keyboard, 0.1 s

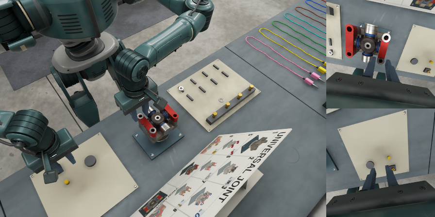R -270 599 209, 0 100 -1, -78 0 -63, 27. L -66 566 354, 1 100 0, -79 1 -61, 28. Base. Camera 716, 1 83 55, 100 -1 0

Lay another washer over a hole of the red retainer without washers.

L> d8 r9 w4
